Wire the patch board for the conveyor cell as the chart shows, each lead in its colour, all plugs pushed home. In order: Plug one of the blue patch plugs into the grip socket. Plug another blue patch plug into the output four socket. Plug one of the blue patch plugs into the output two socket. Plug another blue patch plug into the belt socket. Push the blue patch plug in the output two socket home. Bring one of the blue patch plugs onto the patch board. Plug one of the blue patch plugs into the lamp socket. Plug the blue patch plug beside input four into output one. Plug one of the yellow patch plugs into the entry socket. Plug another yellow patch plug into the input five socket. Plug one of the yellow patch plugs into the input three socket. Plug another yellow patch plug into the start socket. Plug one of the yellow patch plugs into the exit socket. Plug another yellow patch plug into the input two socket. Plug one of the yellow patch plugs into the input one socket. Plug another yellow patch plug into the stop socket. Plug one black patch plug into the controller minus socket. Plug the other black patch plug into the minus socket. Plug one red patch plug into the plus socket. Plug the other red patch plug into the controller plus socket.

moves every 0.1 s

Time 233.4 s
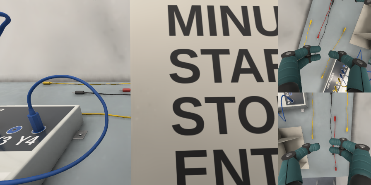C523 R512482337482598499500501600022t500480629i512519630m488519630e577428287 L473475341529595509530500405018t500518629i512483631m488483631e405430281 E500523

R499542481500501492500e503502500
R499544480500502491500e499505503
R499545480500502491500e495505504
R499544481500501492500
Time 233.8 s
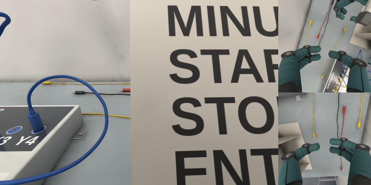C523 R512502328496600500502500600022t500480629i512520630m488519630e576430288 L473475341529595509530500405018t500518629i512483631m488483631e405430281 E500523

R499544480500501492500
R499545480500501491500
R499545480500501491500e481510509
R498544480500502492500e480509508
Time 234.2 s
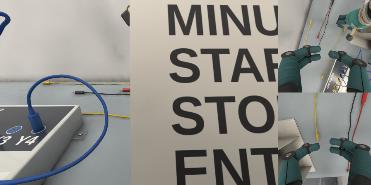C523 R512522319509600500504500600022t500480629i512520630m488519630e571434292 L473475341529595509530500405018t500518629i512483631m488483631e405430281 E500523

R498544480500502492500
R499543482499501492500
R500540486500501494500
R500533491500501496500
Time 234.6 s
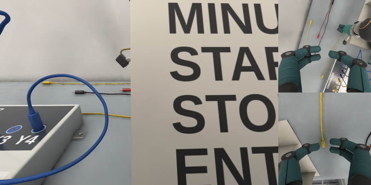C523 R512540312520598499506500600022t500480629i512520630m488519630e562441296 L473475341529595509530500405018t500518629i512483631m488483631e405430281 E500523

R499525495500500498500
R500514498
hold
hold
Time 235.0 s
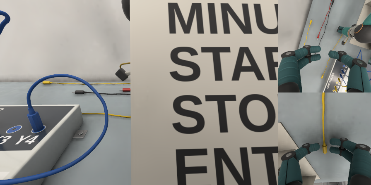C523 R512545311521598499506500600022t500480629i512520630m488519630e559445297 L473475341529595509530500405018t500518629i512483631m488483631e405430282 E500523

hold
hold
hold
R499499500
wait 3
